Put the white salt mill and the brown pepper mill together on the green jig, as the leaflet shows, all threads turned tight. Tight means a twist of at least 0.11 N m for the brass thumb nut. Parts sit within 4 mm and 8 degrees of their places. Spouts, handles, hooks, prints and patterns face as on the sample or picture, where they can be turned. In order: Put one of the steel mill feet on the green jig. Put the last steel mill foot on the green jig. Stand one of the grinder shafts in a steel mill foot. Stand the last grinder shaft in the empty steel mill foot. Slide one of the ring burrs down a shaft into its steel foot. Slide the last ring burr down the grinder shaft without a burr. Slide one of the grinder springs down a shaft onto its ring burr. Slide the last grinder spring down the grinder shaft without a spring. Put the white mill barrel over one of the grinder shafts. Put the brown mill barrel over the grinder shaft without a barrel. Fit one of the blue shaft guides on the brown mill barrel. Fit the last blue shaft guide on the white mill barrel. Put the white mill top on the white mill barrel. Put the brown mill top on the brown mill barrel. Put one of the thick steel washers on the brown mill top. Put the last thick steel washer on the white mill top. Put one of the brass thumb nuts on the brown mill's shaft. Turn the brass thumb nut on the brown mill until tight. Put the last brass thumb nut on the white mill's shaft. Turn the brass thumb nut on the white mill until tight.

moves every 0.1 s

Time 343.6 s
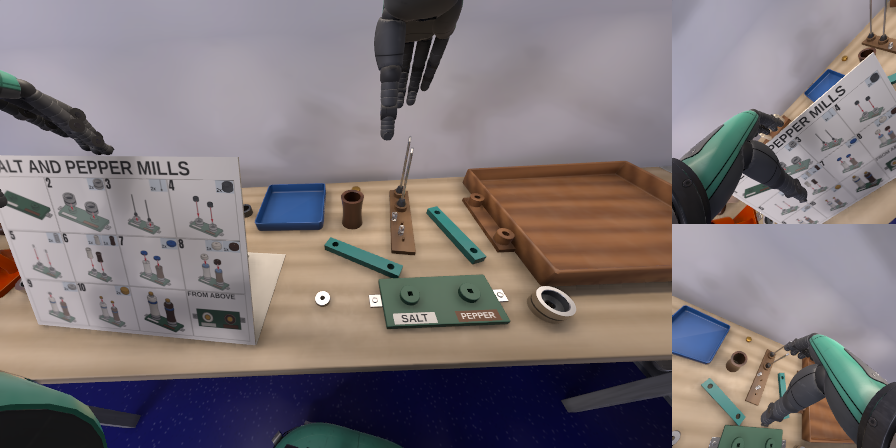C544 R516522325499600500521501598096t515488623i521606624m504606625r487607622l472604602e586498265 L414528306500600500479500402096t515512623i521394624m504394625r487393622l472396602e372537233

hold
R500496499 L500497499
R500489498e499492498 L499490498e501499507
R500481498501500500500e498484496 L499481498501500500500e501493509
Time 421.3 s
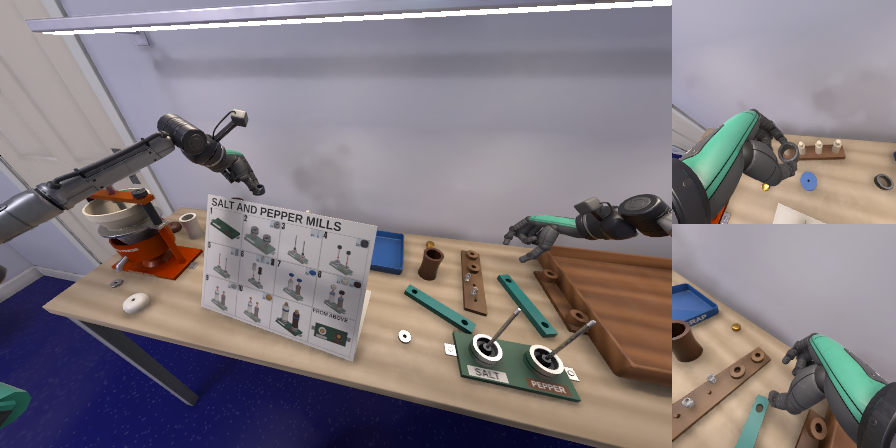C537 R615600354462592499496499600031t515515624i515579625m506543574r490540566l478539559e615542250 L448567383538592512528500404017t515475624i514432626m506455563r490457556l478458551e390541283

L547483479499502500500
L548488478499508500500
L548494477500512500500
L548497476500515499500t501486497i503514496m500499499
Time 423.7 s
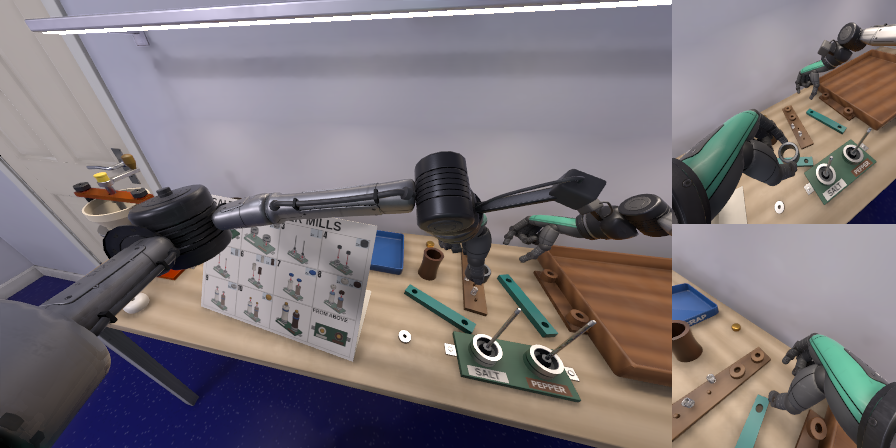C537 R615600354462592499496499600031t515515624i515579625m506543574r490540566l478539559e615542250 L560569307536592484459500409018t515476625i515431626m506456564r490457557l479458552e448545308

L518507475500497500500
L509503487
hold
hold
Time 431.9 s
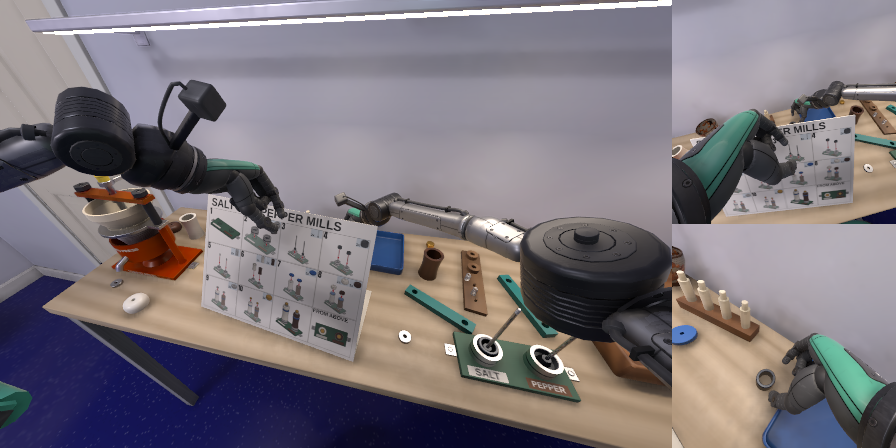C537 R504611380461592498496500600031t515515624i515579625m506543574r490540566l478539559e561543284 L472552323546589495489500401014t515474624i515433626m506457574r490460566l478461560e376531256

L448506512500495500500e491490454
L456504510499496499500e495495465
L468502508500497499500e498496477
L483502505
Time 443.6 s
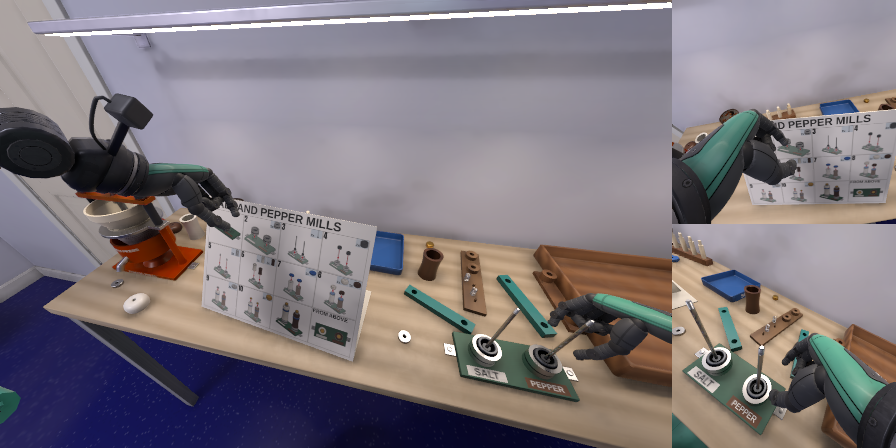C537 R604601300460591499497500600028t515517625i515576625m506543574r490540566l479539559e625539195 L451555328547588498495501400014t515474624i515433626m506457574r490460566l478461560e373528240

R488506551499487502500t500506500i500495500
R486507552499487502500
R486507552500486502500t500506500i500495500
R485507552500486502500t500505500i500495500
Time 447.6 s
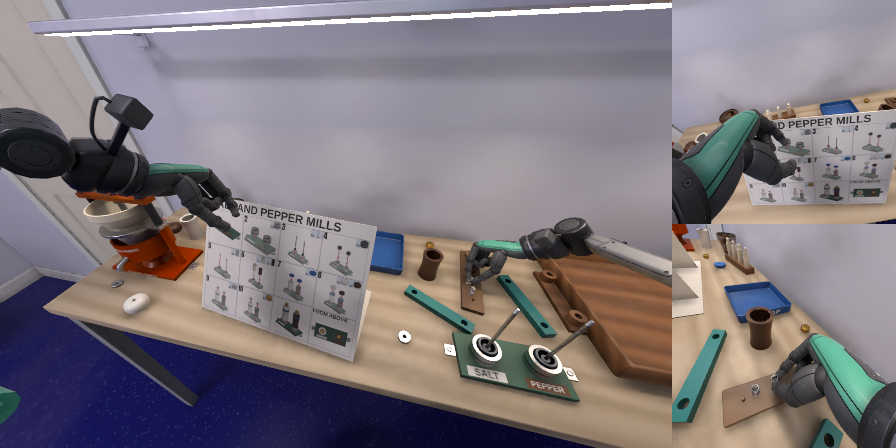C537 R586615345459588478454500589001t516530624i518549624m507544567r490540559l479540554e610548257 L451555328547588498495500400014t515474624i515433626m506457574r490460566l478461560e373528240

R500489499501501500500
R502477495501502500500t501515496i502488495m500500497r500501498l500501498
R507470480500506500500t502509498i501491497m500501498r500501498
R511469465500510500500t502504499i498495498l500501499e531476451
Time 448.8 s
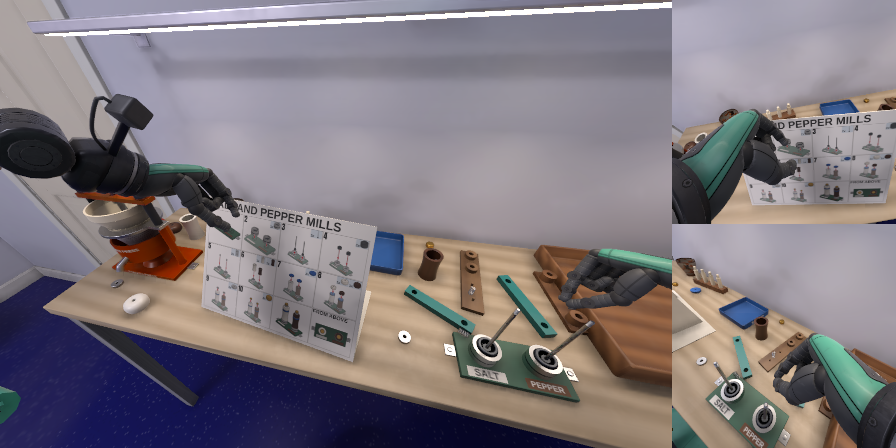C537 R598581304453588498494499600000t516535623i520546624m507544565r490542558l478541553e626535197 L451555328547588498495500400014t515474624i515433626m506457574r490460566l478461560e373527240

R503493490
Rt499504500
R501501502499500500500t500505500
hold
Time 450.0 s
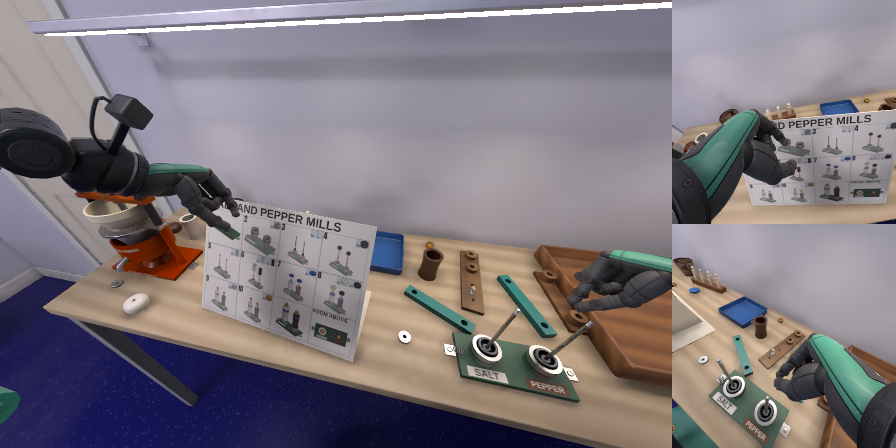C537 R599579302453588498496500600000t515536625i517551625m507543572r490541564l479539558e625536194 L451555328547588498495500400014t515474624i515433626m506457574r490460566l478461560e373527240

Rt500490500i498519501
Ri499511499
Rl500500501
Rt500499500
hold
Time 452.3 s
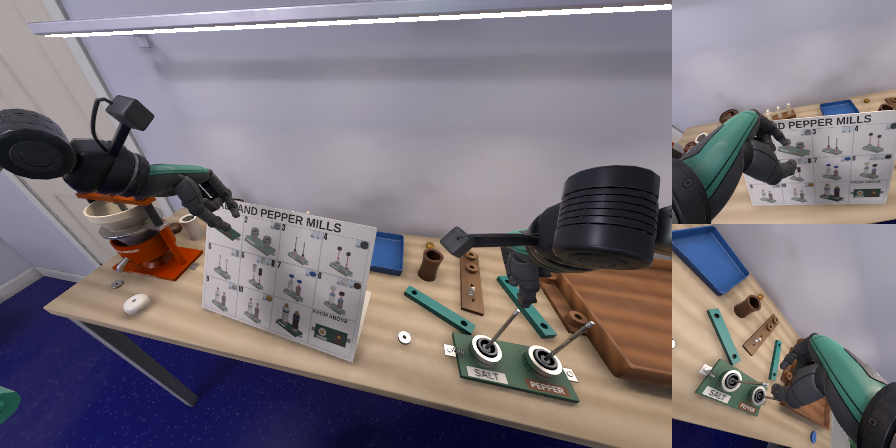C537 R569572301533593485529505596015t515526625i515567626m507544574r490541566l478539560e620525241 L452555328547588498495500400014t515474624i515433626m506457574r490460566l478461560e373528240

R481537499497505486500e473503548
R484547500498504489500e473498541
R487552500498503491500e468491538
R489553500498502491500e467498536
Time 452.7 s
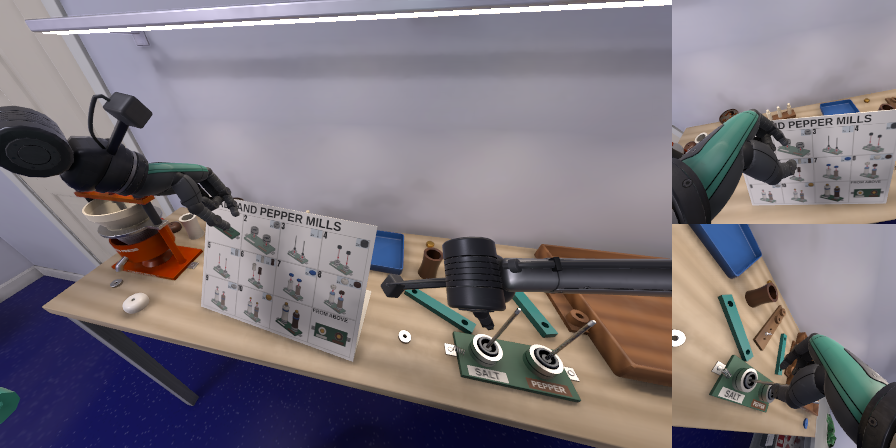C537 R562590300548585479536502593015t515526625i515567626m507544574r490541566l478539560e608524260 L451555328546589498495500400014t515474624i515433626m506457574r490460566l478461560e373527239

R490552499499502492500e466515533
R491544499499502494500e473522525
R493531500499502495500
R496517500
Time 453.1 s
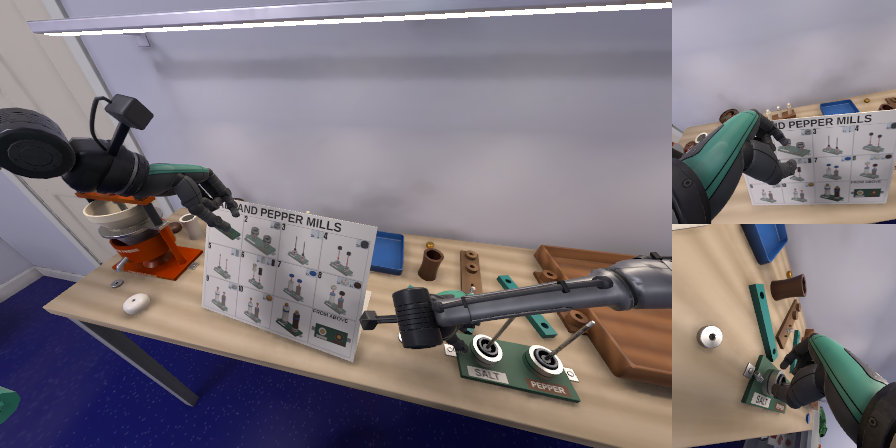C537 R559608300556580476539500592015t515526625i515567626m507544574r490541566l478539560e596531271 L452555328547588498495500400014t515474624i515433626m506457574r490460566l478461560e373527240

hold
hold
hold
hold
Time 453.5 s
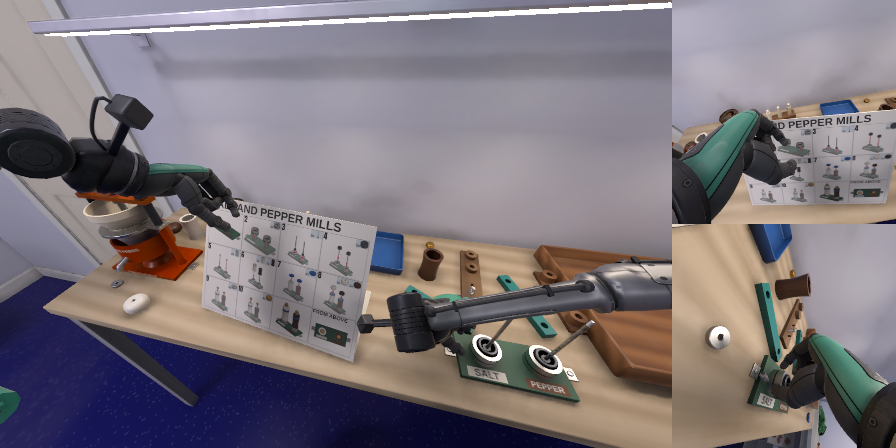C537 R559610300557579476539500592015t515526625i515567626m507544574r490541566l478539560e595532272 L452555328547588498495500400014t515474624i515433626m506457574r490460566l478461560e373527240

R500500500
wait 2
R500506498500503500500
R500513496500506500500
R500515497500505500500
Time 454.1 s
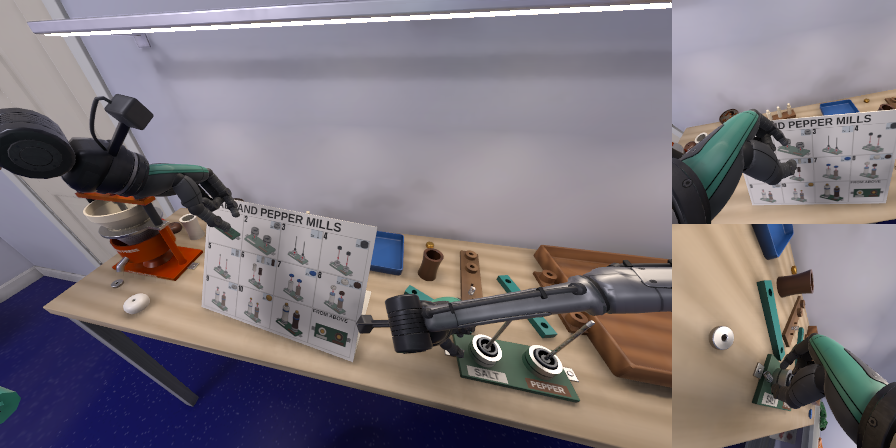C537 R559613300555579473543500590015t515526625i515567626m507544574r490541566l478539560e594534273 L451555328547588498495500400014t515474624i515433626m506457574r490460566l478461560e373527240

R500512499
R500507499500501500500
hold
hold
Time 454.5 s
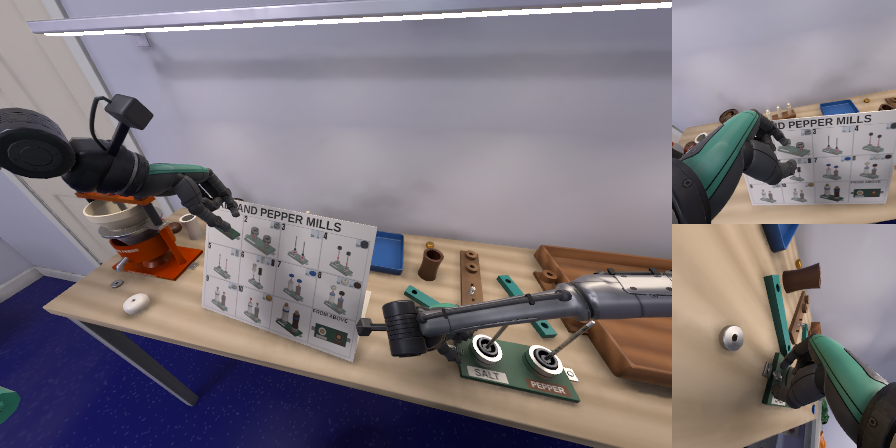C537 R559616299555579472546500589015t515526625i515567626m507544574r490541566l478539560e593537273 L451555328547588498495500400014t515474624i515433626m506457574r490460566l478461560e373527240

hold
R500500500
R500501500
R500503500
R500503500
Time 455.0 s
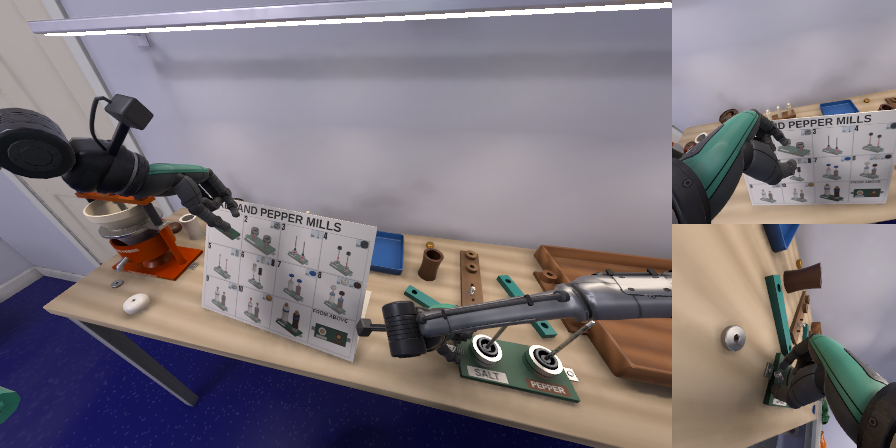C537 R559617299555579472546500589015t515526625i515567625m507544574r490541566l478539560e593537273 L451555328547588498495500400014t515474624i515433626m506457574r490460566l478461560e373527240

R500503500
R500500500
hold
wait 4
Rt500505500i500496500
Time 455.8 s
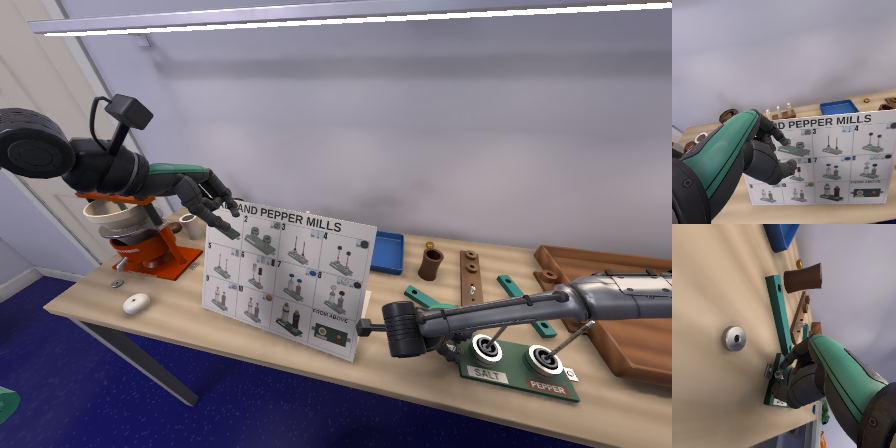C537 R559617299555579472546500589015t515526625i515567625m507544574r490541566l478539560e593537273 L452555328547588498495500400014t515474624i515433626m506457574r490460566l478461560e373527240

Rt500506500i500495500
Rt500506500i500495500
Rt500505500i500494500
Rt500505500i501494500
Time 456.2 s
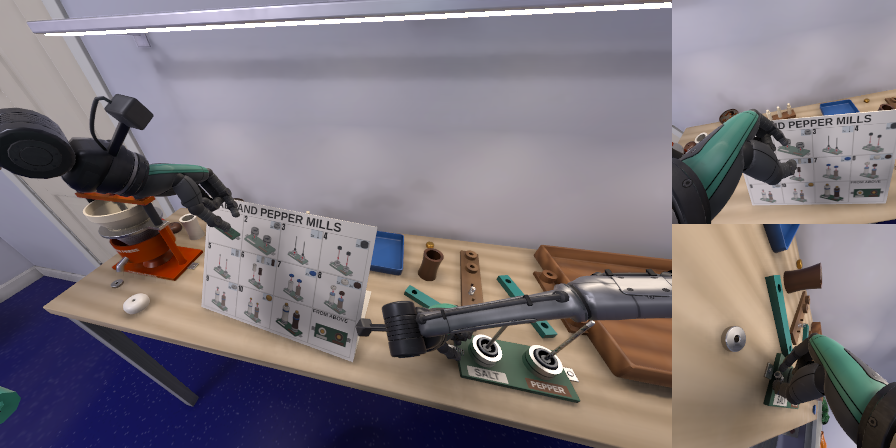C537 R559617299555579472546500589006t515533625i515563626m507544574r490541566l478539560e593537273 L452555328547588498495500400014t515474624i515433626m506457574r490460566l478461560e373527240

R500500499t500505500i501493500
Rt500505500i501493500
Rt500501499i501496499
Rt500505498i501493497m500500499r500500499l501500499
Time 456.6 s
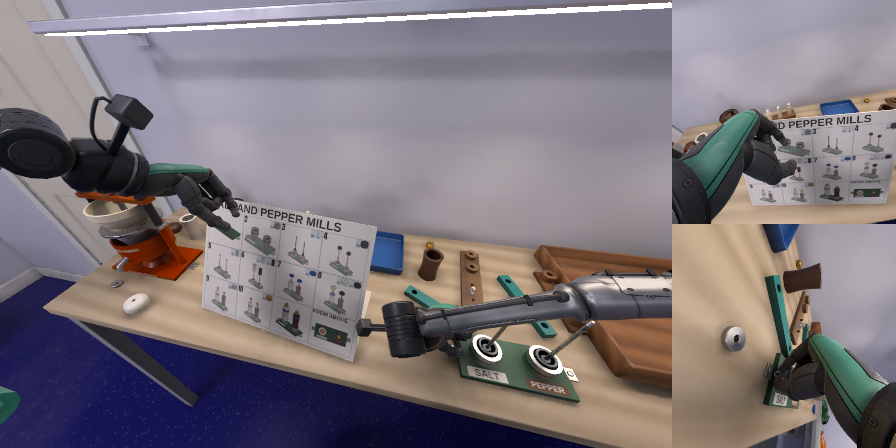C537 R559617299555579472546500589001t515536625i515559627m507544574r490541566l478539560e593537273 L452555328547588498495500400014t515474624i515433626m506457574r490460566l478461560e373527240

Rt501507498i501492497m500500497r500500497l501500497
Ri501494498
Ri501493498m500500497r500500497l500500497
Rt501507498m500500497r500500497l500500498
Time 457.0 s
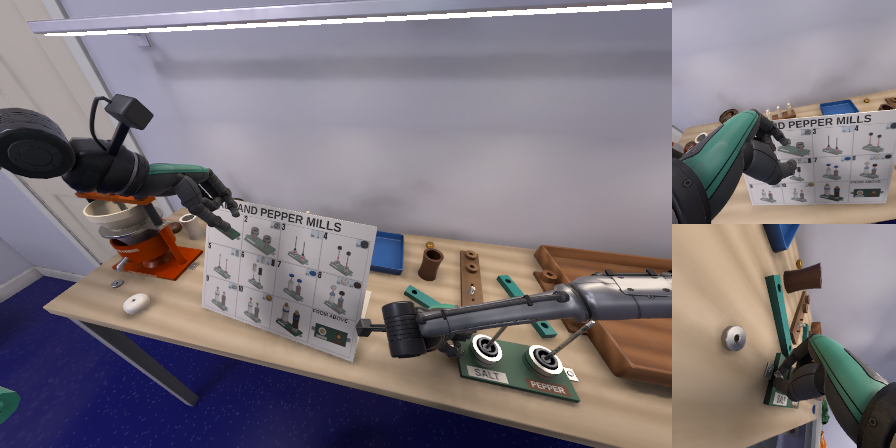C537 R559617299555579472546500589000t515536625i516558626m507544572r490541563l479539557e593537273 L452555328547588498495500400014t515474624i515433626m506457574r490460566l478461560e373527240

Rm500500497l500501498
Rm500500497r500501498
R501496500m500500497l500501498
R501485500
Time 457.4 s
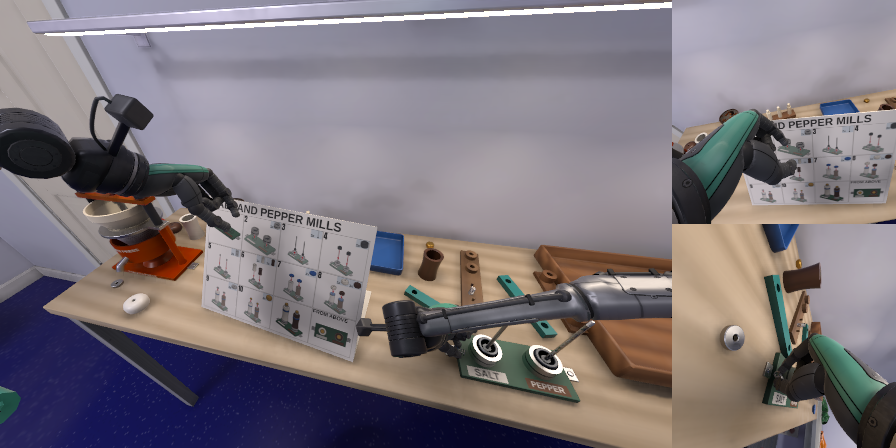C537 R559616299555579472546500589000t515536625i516558626m507544567r490541560l478540554e593537273 L452555328547588498495500400014t515474624i515433626m506457574r490460566l478461560e373527240

R501471500501500501500t501505498i501495498e504475497
R504459500501499503500l501500500e510463491
R506451499501499505500t501506498i501495499m500500501l501500501e522469481
R507446498501499506500r500500501
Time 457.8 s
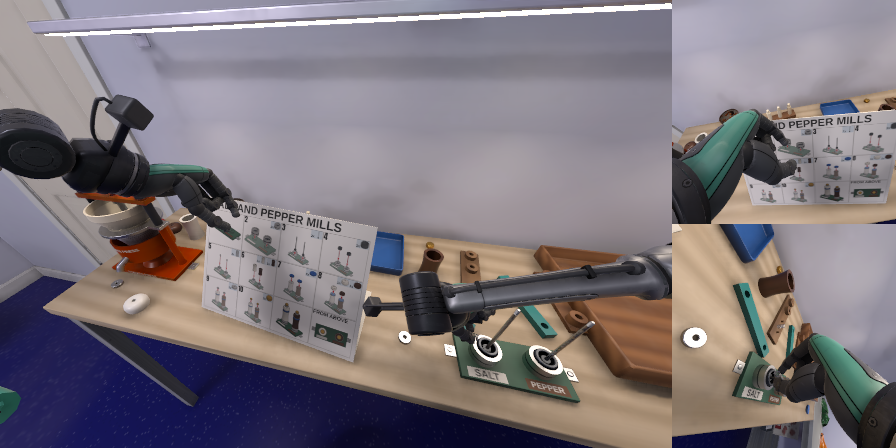C537 R560598299551582474544501590000t515536624i516558626m507544567r490541560l479541554e599525269 L452555328547588498495500400014t515474624i515433626m506457574r490460566l478461560e373528240

R508445498502499507500
R508445499502499507500
R509448499502498507500
R513457498502498511500i501494498
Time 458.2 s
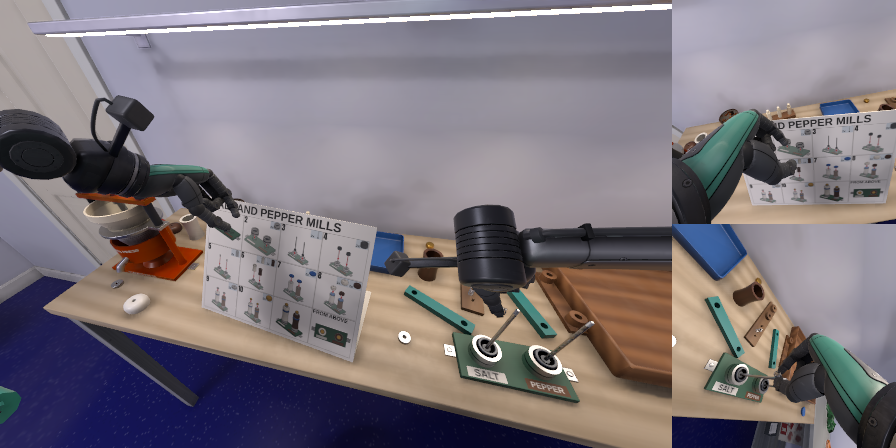C537 R564576298542588479541503591000t516536624i516558626m507544567r490541561l479541554e610517256 L452555328547588498495500400014t515474624i515433626m506457574r490460566l478461560e373528240

R518469496503497515500t500507498i501493498e530497451
R520482496504496517500r500500499
R520491496505496517500m500500499l500500499
R520496496505497517500i501494498
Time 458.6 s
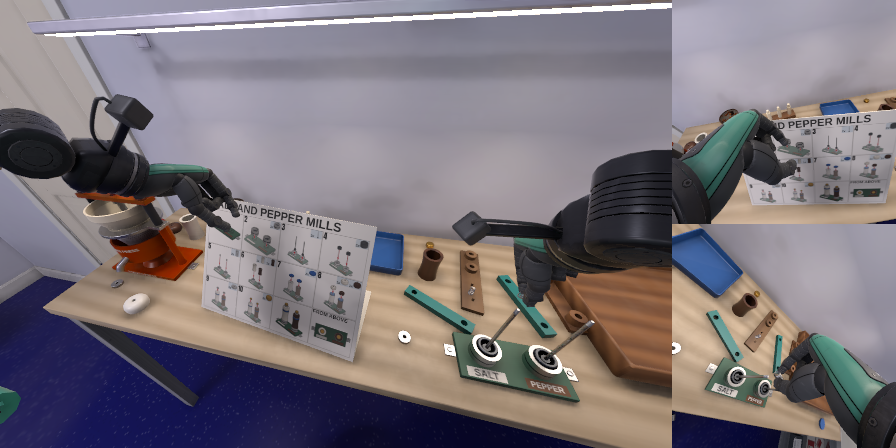C537 R571569297519597486535506593000t515536624i516558626m507544567r490541560l479541554e622519234 L451555328547588498495500400014t515474624i515433626m506457574r490460566l478461560e373528240

R520499497504497518500t501506498i501495498
R520501497504496518500t501506499m500500501l500500501
R521502496505496518500
R521502496505496518500r500500501
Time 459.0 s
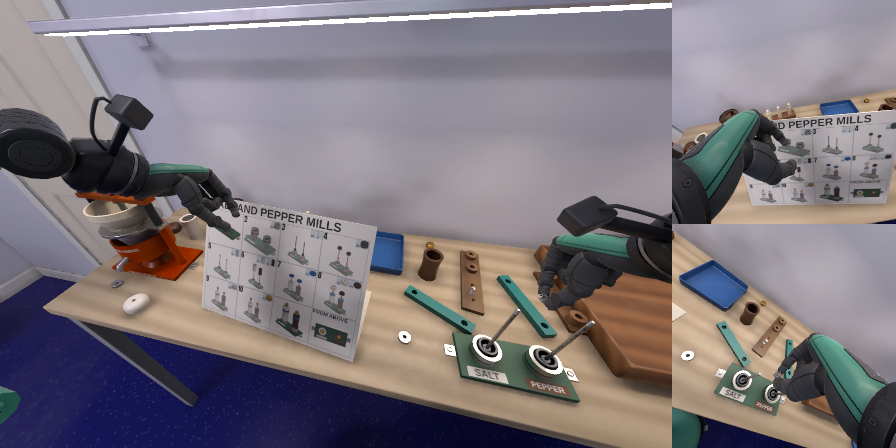C537 R577569296497600492529509595000t516536625i516558626m507544567r490541560l478540554e627529211 L451555328547588498495500400014t515474624i515433626m506457574r490460566l478461560e373527240

R520503496505496518500
R520504496505497517500
R520504497505497517500
R520504497504496518500
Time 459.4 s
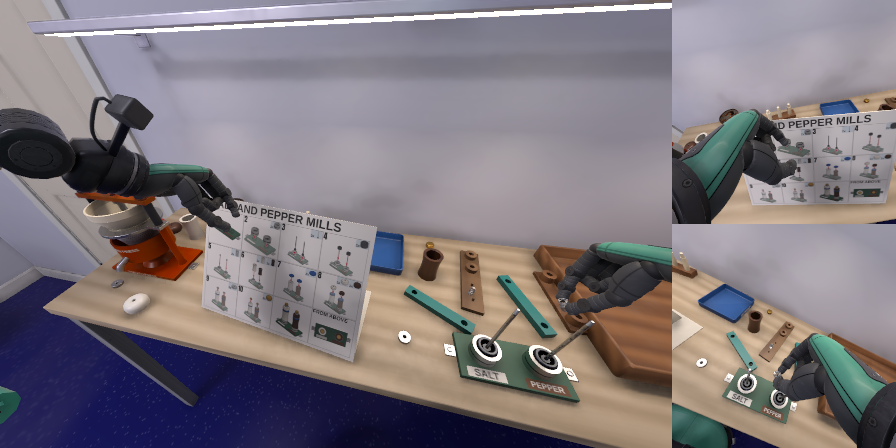C537 R586571295468595499520508598000t516536625i516558626m507544568r490541561l478541555e625537193 L451555328547588498495500400014t515474624i515433626m506457574r490460566l478461560e373527240

R520504497504496518500
R520505496505496518500e492512481
R520505496505496518500e493513485
R519505497505496518500
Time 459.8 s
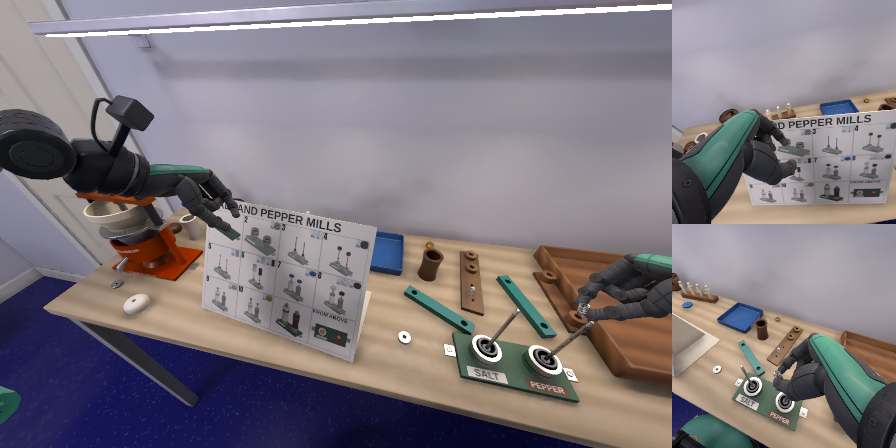C537 R594572294444583503512505599000t516536625i516558626m507544568r490541561l478541555e622542185 L452555328547588498495500400014t515474624i515433626m506457574r490460566l478461560e373528240

R519505497504496517500
R519506497504496517500
R517505497504496517500
R514504498504497514500
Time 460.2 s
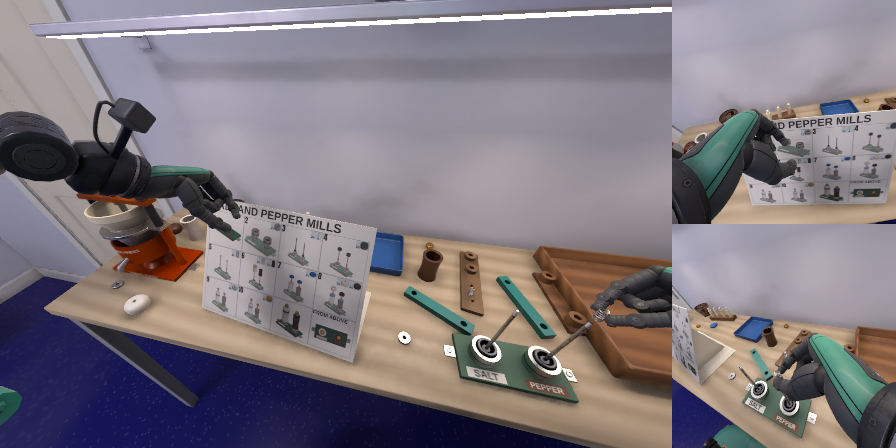C537 R601574293425566504506501600000t516536625i516558626m507544568r490541561l478541555e621544184 L452556328547588498495500400014t515474624i515433626m506457574r490460566l478461560e373528240

R510502499503498509500
R504501499501499504500
hold
hold
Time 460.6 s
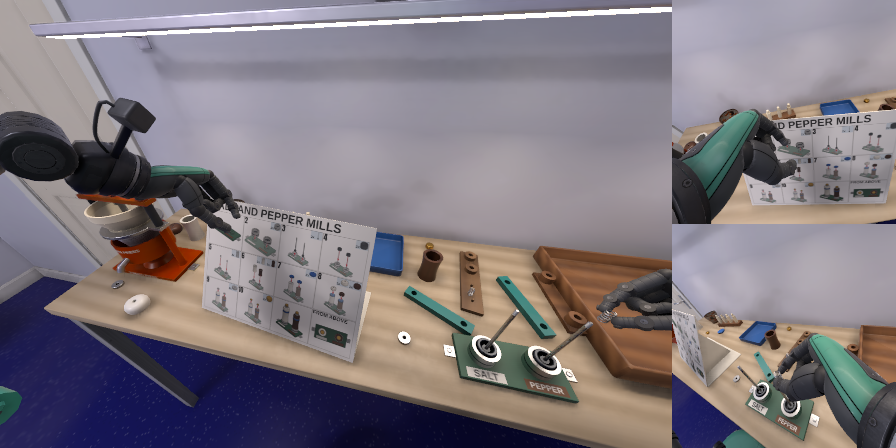C537 R602574293421562504505500600000t516536625i516558626m507544568r490541561l478541555e621544185 L452556328547588498495500400014t515474624i515433626m506457574r490460566l478461560e373528240

R500499500
hold
hold
R495500500
R490501501
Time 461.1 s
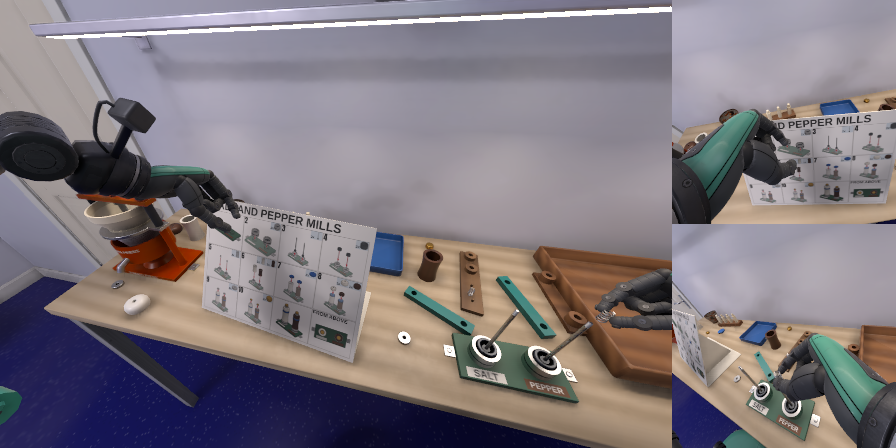C537 R601574293421562504505500600000t516536625i516558626m507544568r490541561l478541555e621544185 L452556328547588498495500400014t515474624i515433626m506457574r490460566l478461560e373528240

R490503501
R494504501
R497503500
hold
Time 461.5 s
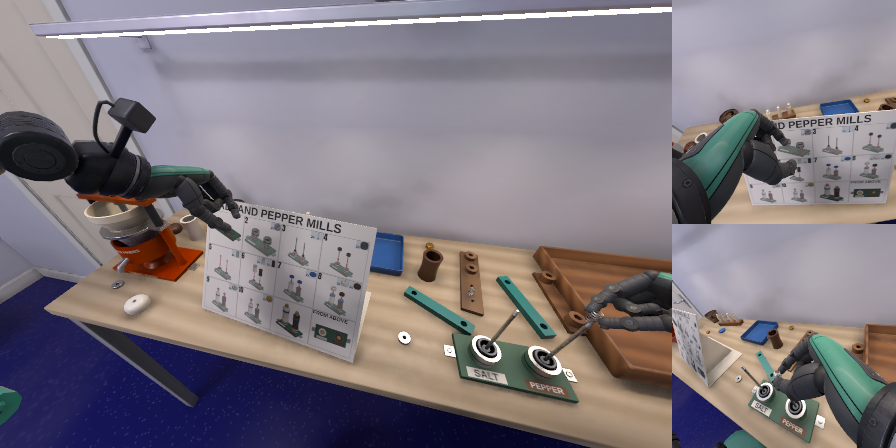C537 R599576293421562504505500600000t516536625i516558626m507544568r490541561l478541555e621544184 L452556328547588498495500400014t515474624i515433626m506457574r490460566l478461560e373528240

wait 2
R500501500
R500503500
R500504500
R500500500
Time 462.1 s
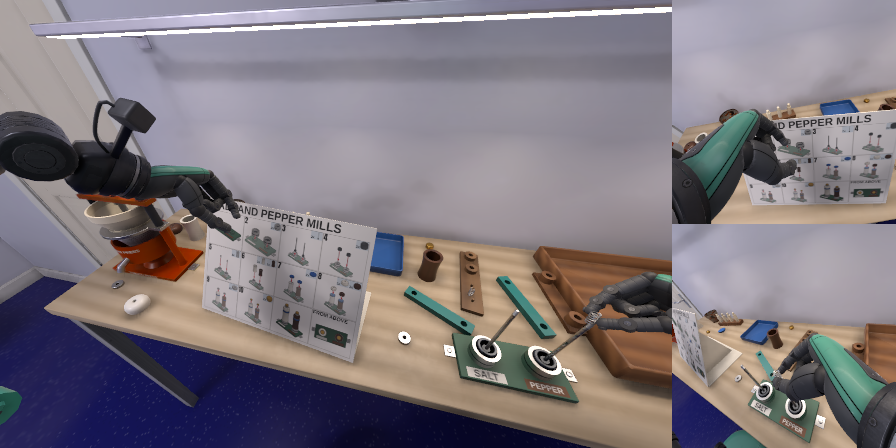C537 R599576293421562504505500600000t517537625i516558626m507544568r490541561l478541555e621544185 L452556328547588498495500400014t515474624i515433626m506457574r490460566l478461560e373528240

R500498500
hold
hold
hold
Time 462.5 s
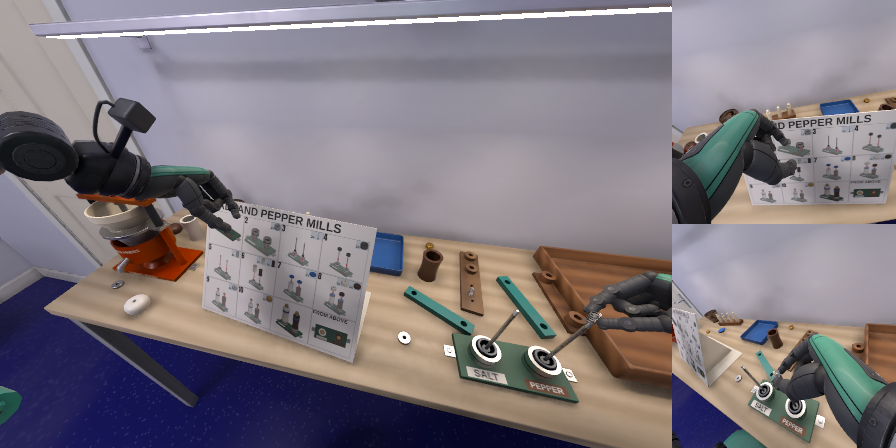C537 R599576293421562504505500600000t516537625i516558626m507544568r490541561l478541555e621544184 L452556328547588498495500400014t515474624i515433626m506457574r490460566l478461560e373528240

hold
hold
hold
R500500499
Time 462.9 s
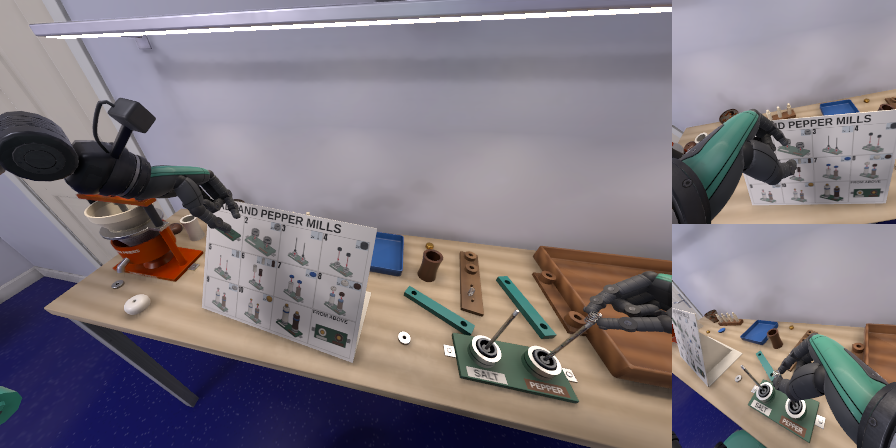C537 R599576293421562504505500600000t516537625i516558626m507544568r490541561l478541555e621544184 L452556328547588498495500400014t515474624i515433626m506457574r490460566l478461560e373528240

R500502499
R500503499
R500504500
R500504500
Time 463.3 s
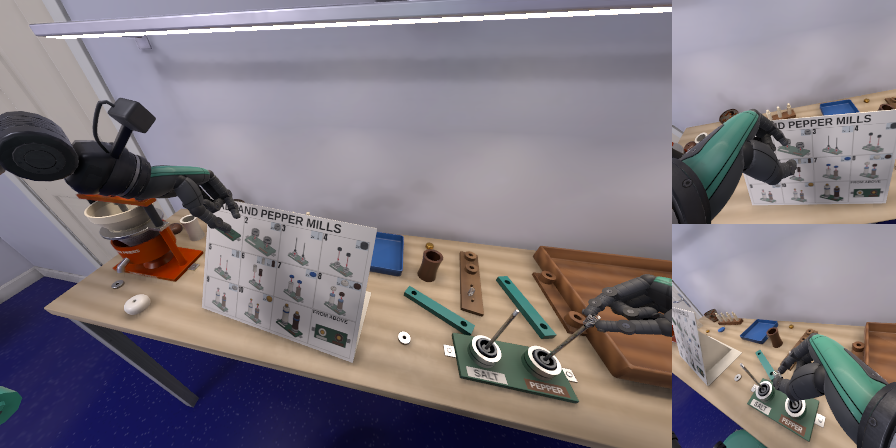C537 R599577293421562504505500600000t516537625i516558626m507544568r490541561l478541555e621544184 L452556328547588498495500400014t515474624i515433626m506457574r490460566l478461560e373528240

R500504500
R500504500
R500503500
hold
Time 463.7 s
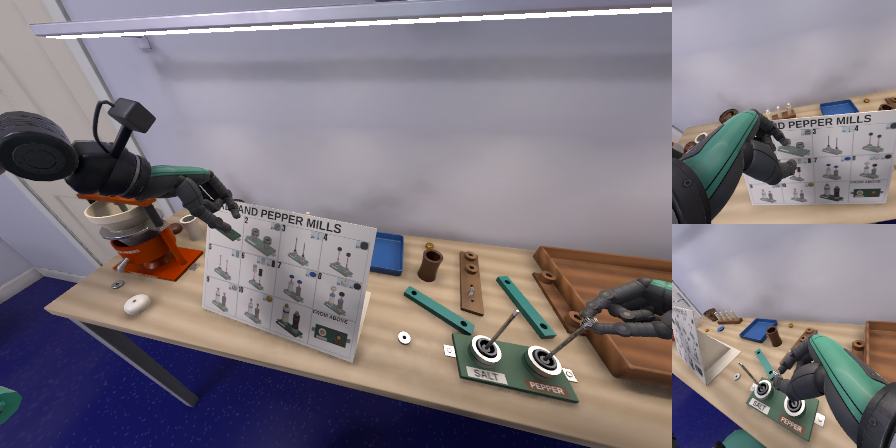C537 R599579293421562504505500600000t516537625i516558626m507544568r490541561l478541555e621544184 L452556328547588498495500400014t515474624i515433626m506457574r490460566l478461560e373528240

hold
R499511500
R499524500
R499535500
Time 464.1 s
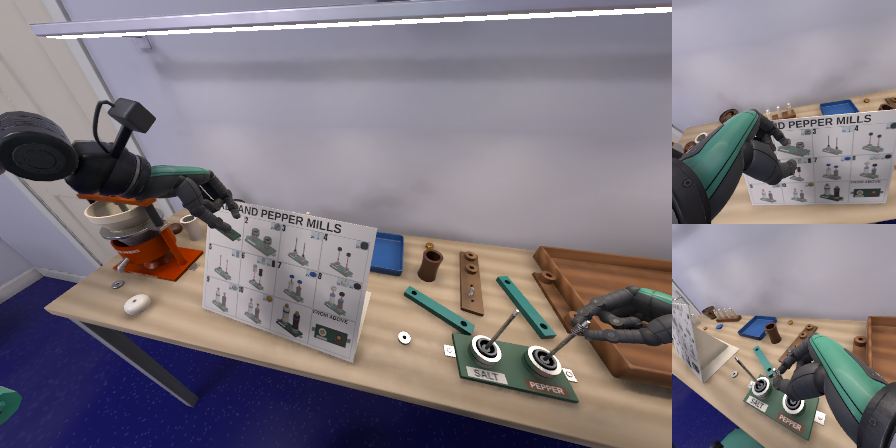C537 R598586293421562504505500600000t516537625i516558626m507544568r490541561l478541555e622544185 L452556328547588498495500400014t515474624i515433626m506457574r490460566l478461560e373528240

R500540500
R500542499500500500500
R500541499e507492518
R499534500e506491518
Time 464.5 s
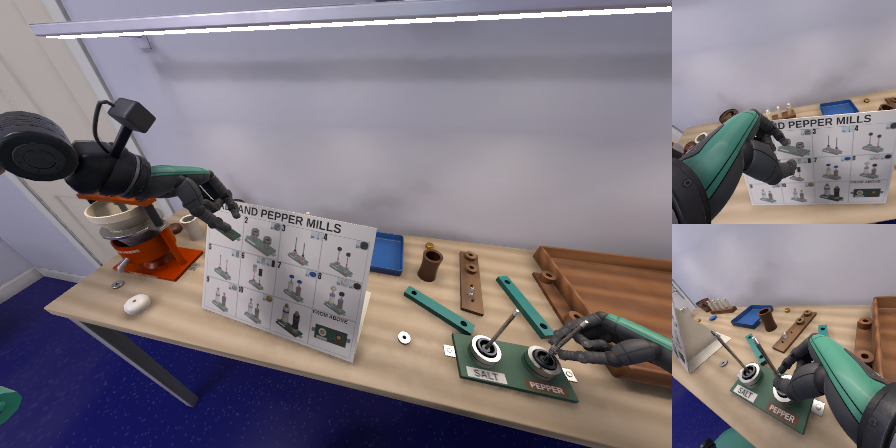C537 R598603293421561504505500600000t516537625i516558626m507544568r490541561l478541555e624542191 L452556328547588498495500400014t515474624i515433626m506457574r490460566l478461560e373528240

R499526500e505493515
R500513500t499507498
Rt499506498i500495499r500500499
hold
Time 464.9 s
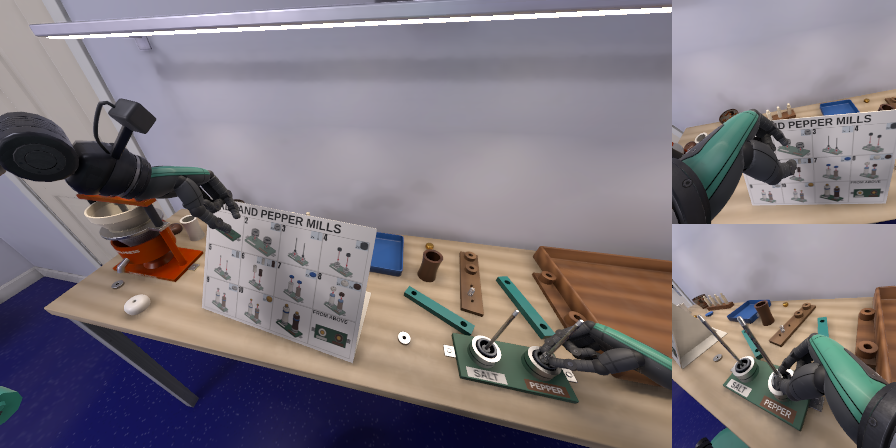C537 R598609293421561504505500600000t515537625i516558626m507544568r490541560l478541555e625540195 L452556329547588498495500400014t515474624i515433626m506457574r490460566l478461560e373528240

Rt501505498
hold
hold
hold
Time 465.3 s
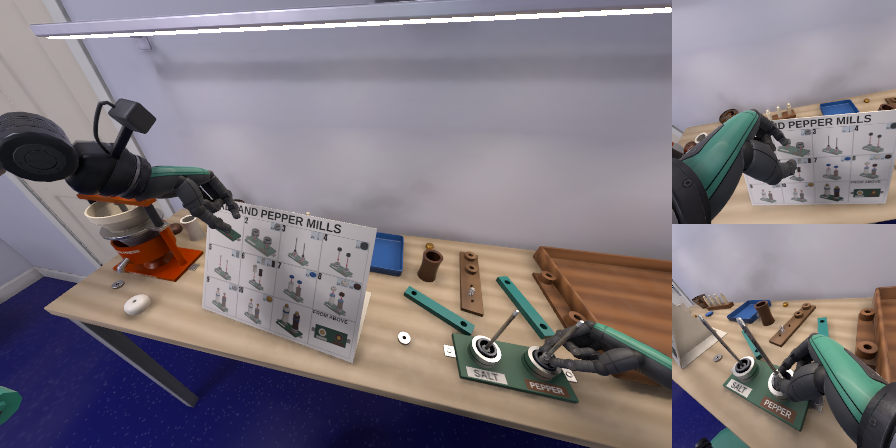C537 R598608293421562504505500600000t515537624i516558626m507544568r490541560l478541555e625540195 L452556329547588498495500400014t515474624i515433626m506457574r490460566l478461560e373528240

R499499501
hold
hold
hold
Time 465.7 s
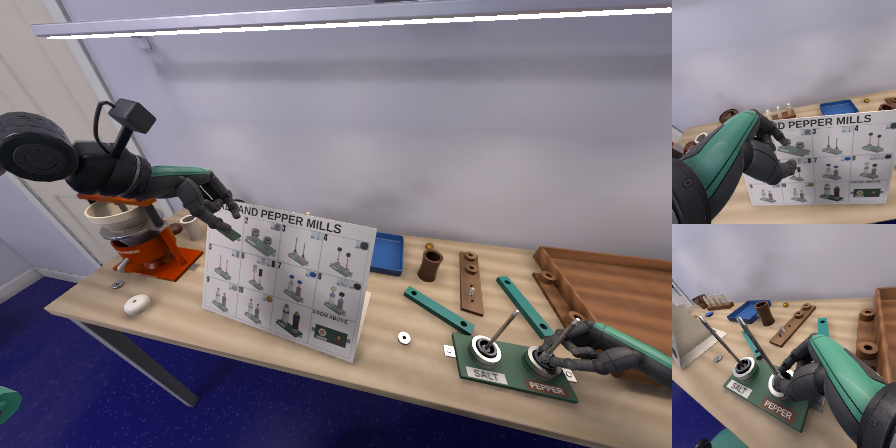C537 R598608293421562504505500600000t515537624i516558626m507544568r490541560l478541555e625540195 L452556329547588498495500400014t515474624i515433626m506457574r490460566l478461560e373528240

Rt500503499i500498499 L490498510500500505500t500505500i500494500
Rt500501500i500501500 L478496521500499510500t500511500i500489500
Rt500499500 L469494530500499514500t500515500i500484500
Rt500498500i500501500 L464494536500499517500t500515500i500485500
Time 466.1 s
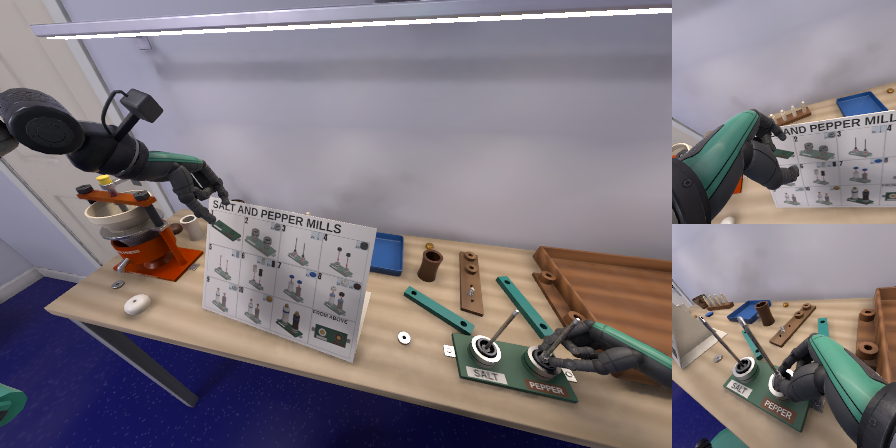C537 R598608293421562504505500600001t515536625i516559626m507544568r490541560l478541555e625540195 L443555336535594499496500400029t515483624i515423626m506457574r490460566l478461560e373529246

Rt500498500i500502500 L462494538500499518500
R502499499t500497500i499503500 L461495538500499518500
R510492499t500494500i499506500m500500502r500500502l500500502 L461499537500499519500
R519485500500499500500r500500503l501499503 L462505537500498519500
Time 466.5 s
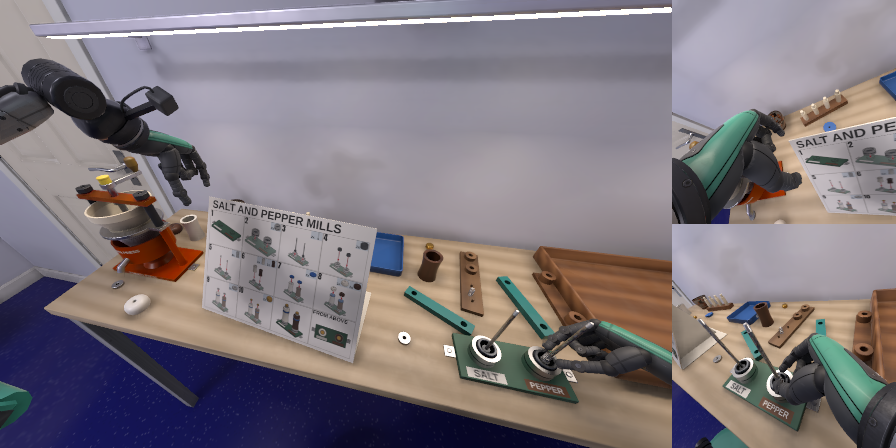C537 R601606293421562504505500600008t515531624i515563626m507544569r490541561l478540556e625540194 L424553354506600498498498400043t515493624i515413626m506457574r490460566l478461560e377532260

R521483505501497499500m499500502 L463512536501498518500
R516486511501494497500t500499500i500500499m499500502r500500502l501499503 L464519536501499518500
R504493521502490495500t500498500i500502500m500500502r500500502l500500502 L464524536500499518500
R493500529502486493500i500502500m500500502e505491544 L464525535500499518500
